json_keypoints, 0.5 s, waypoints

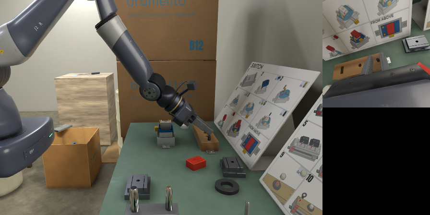R 673 93 70, 78 -2 -63, -3 -100 0, 22. Base. Camera 495 -627 329, 4 97 -25, 100 -4 -1
{"arm": {"points": [579.8, 95.5, 145.5, 673.6, 113.9, 70.1, 672.4, 72.1, 69.9]}, "base": [0.0, 0.0, 0.000]}

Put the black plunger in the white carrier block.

{"arm": {"points": [584.1, 94.9, 128.1, 678.2, 113.6, 53.2, 677.4, 71.9, 53.3]}, "base": [0.0, 0.1, 0.000]}
